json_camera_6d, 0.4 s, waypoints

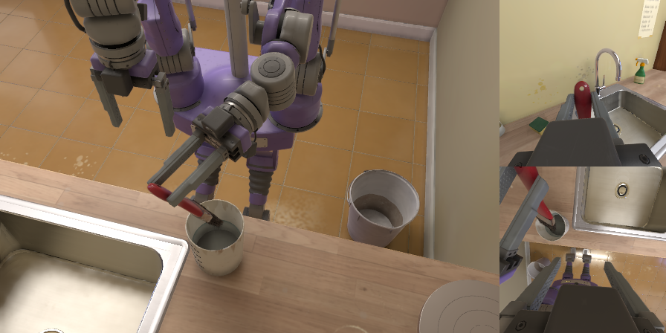R -173 -69 700, 0 60 80, -97 -18 14, 80. L -118 32 613, -65 69 -30, -75 -53 40, 30. Camera 836, 0 -60 -80
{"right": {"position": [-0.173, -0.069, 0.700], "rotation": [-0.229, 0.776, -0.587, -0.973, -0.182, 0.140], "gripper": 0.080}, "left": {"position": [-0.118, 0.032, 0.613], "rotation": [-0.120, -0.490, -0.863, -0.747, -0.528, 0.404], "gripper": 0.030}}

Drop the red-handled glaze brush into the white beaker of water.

{"right": {"position": [-0.172, -0.070, 0.700], "rotation": [-0.229, 0.776, -0.587, -0.973, -0.181, 0.140], "gripper": 0.080}, "left": {"position": [-0.107, 0.074, 0.687], "rotation": [-0.121, -0.490, -0.864, -0.747, -0.528, 0.404], "gripper": 0.000}}
